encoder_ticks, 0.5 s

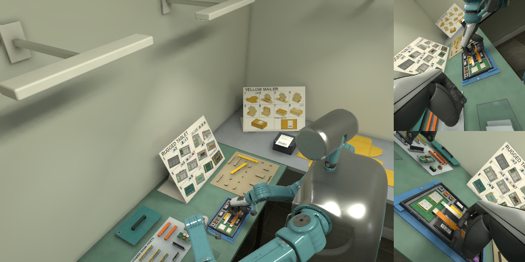R joints 25 4 -54 115 -12 -100 51, 402 -2 9, -3 1 -100, 100 0 -3, 1, tips 18 34 106, 19 56 108, 7 44 67. L joints 71 64 -77 110 90 -48 -25, 457 220 71, 0 0 -100, -43 90 0, 0, tips 21 -43 80, 18 -44 123, 6 -43 74. Torso joints 292. Base. Camera 14 922 1145, 46 -70 -55, -84 -54 -2
2336,2092,1437,3355,1910,906,2627,1,18,34,106,19,56,108,7,44,67,2859,2777,1168,3303,3074,1497,1760,0,21,-43,80,18,-44,123,6,-43,74,292,0,0,2048

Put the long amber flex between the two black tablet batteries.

2334,2094,1438,3356,1910,909,2628,6,18,31,107,19,59,108,7,43,68,2859,2777,1168,3303,3074,1497,1759,0,21,-44,81,18,-46,123,6,-43,74,292,0,0,2048
